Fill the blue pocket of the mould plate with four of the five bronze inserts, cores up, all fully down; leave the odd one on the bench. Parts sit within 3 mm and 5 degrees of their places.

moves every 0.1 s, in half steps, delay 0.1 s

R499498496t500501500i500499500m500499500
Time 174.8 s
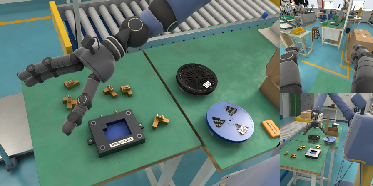C549 R460615338430529435432503574153t500408677i515590678m485590678e599516413

R497508510498504488500t500509500i500491500m500491500e511512513
R495526527494510470500t500512500i500488500m500488500e527526527
R495540544487518453500t500511499i500489499m500489499e535540538
R493550556485524440500t500508499i500490499m500490499e530546542
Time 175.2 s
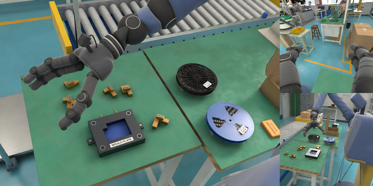C549 R459619342432537437437514576139t500418677i515580679m485580679e602518415

R491554563485528435500t500507500i500489500m500489500e517540534
R490556561490532436500t500506500i500488500m500488500e492510507
R490556561492538437500t500506500i500488500m500488500e474488488
R489554559493540439500t500507500i500488500m500488500e466496493
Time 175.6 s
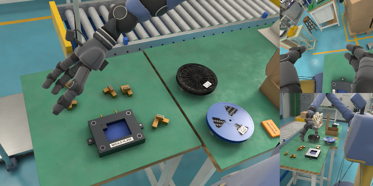C549 R458632356441559445468546583117t500427677i515566678m485566678e605525422

R490558561493544441500t500508500i500488500m500488500e456498490
R489560564496546442500t500508500i500488500m500488500e441486479
R488556562501548444500t500509500i500488500m500488500
R488556560504552445500t500509500i500488500m500488500
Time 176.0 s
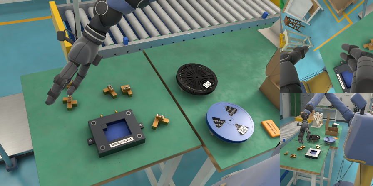C549 R457645370455578457517555582094t500436677i515552678m485552678e596524420

R489558559505554449500t500510500i500488500m500488500
R490560561508556452500t500510500i500488500m500488500
R488562562512558455500t500510500i500488500m500488500e403494456
R488560562514560457500t500511500i500488500m500488500e396500455
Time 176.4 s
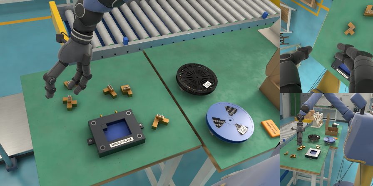C549 R455658384472592473564539567068t500448677i515538678m485538678e580522414

R488560560517562460500t500512500i500495500m500495500e394508455
R488560560519562463500t500512500i500495500m500495500e393518456
R488556555521556469500t500512500e398526460
R491546546521546475500t500501500i500499500m500499500e419542482
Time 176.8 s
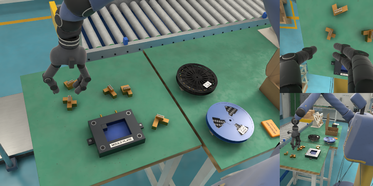C549 R453671397491599490594511533045t500462677i515530678m485530678e560524406

R494530530515532484500t500506498i500493498m500493498e446542498
R498514513510514492500t500505500i500499500m500499500e473524501
Rt500505500e487508498
Rt500503501
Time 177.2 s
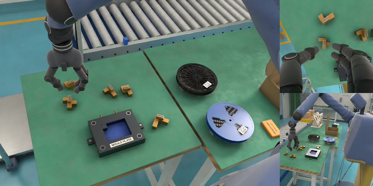C549 R453677404500600499599500515035t500469676i515526677m485526677e549530404

Rt500505498i500496499m500496499
Rt500501500i500501500m500501500
R497498497
hold
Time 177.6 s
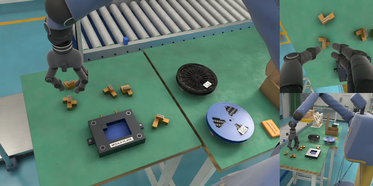C549 R453676403500600500599500516032t500472676i515526677m485526677e549530404

hold
R497500497i500500501m500500501
R493516498t500505500i500496500m500496500
R489534500i500495500m500495500
R489546500500502500500t500505500i500494500m500494500
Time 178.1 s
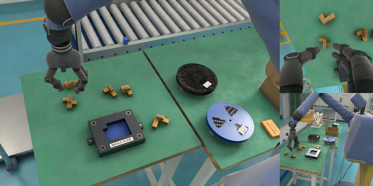C549 R452678403500600500599500516033t500471676i515527678m485527678e548531404

R492546501t500505500i500495500m500495500
R494540500t500505500i500495500m500495500
R497534499501500502500t500505499i500496499m500496499e490536520
R499528498t500502500i500498500m500498500e497540527
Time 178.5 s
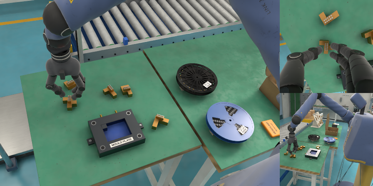C549 R450687404501600500599499515020t500478676i515520678m485520678e544538406

R501522497t500506498i500495498m500495498e499538526
R501518497t500499500i500500501m500500501e495530517
R499514496t500499501
Ri500502501m500502501
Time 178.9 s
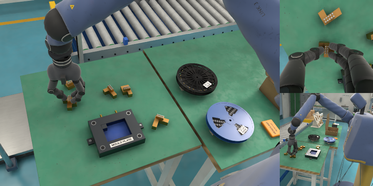C549 R450693404500600500599500515011t500483675i515517677m485517677e544544411

Rt500498501
Rm500502501
Rt500497501
Rt500502501i500495500m500497501
Rt500503501m500496501
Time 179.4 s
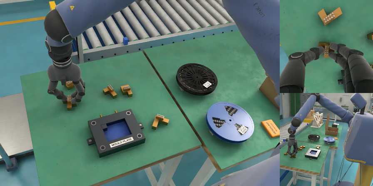C549 R450693404500600500599500515014t500482676i515518678m485517678e543545411

Ri500495500
Rt500505500i500499499m500499500
Rt500501499i500498499m500498499
Rt500509496i500491496m500492497
R501508497t500517492i500483494m500484494
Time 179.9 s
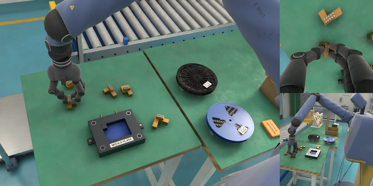C549 R450693404500600500599500515010t500485677i515517679m485517678e543545411

Rt500523489i500479491m500480492
Rt500522489
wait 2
R499486496
R501464496500498500500
R505434492500482500500
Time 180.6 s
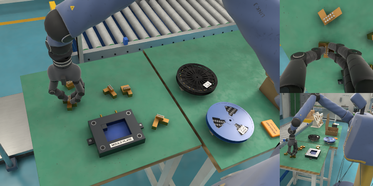C549 R450693404500600500599500515006t500486676i515514678m485515677e544544411

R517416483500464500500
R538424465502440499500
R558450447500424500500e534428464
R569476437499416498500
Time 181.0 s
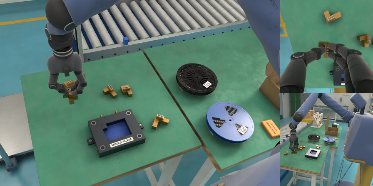C549 R454679400500600500592500539006t500486676i515514678m485515678e550532406

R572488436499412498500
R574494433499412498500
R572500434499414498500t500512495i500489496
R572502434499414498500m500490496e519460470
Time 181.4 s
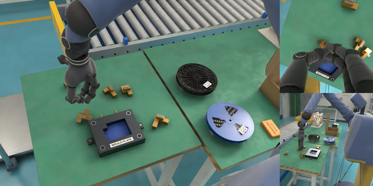C549 R469675387499600501552500586000t500496671i515506675m485506674e557519399

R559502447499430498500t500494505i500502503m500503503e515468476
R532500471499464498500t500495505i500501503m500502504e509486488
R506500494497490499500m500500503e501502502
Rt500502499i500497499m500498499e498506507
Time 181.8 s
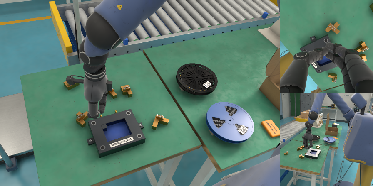C549 R481676377499600501507499600000t500494675i515507677m485508677e560512393

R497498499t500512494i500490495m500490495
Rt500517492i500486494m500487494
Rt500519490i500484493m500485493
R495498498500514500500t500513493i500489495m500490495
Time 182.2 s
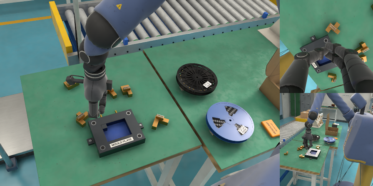C549 R481676377500600500507500600000t500495675i515505677m485506677e560512394

R487500500501532502500t500499498i500501498m500501499
R479502501501552504500t500487501i500512501m500512501
R473502501501570504500t500484502i500515502m500514502e491524522
R470502500501582504500i500512502e487528524
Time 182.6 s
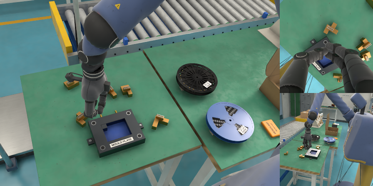C549 R478676378499600500528500596000t500493674i515507676m485507676e560514396

R468502501501586504500e488532526
R468504501499584504500m500502500e488534526
R468504501497586503500t500500501e486536526
R468504501499586503500t500501500e484536525
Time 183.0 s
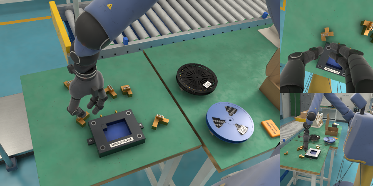C549 R472677379497600501577502563017t500479676i515519678m485519678e558520401

R468506501498586501500e481540524
R470510500498584501500e479544525
R472512499497584499500e479546525
R477518500497584499500m500499500e477548523
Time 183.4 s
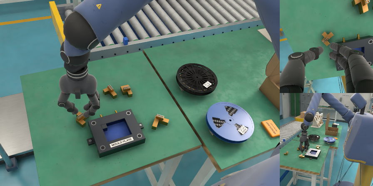C549 R466679379497600501600503506016t500480677i515519678m485519678e554528406

R479522501497584499500e477550523
R487520500499572498500
R493516498499554498500
R497510497499532498500
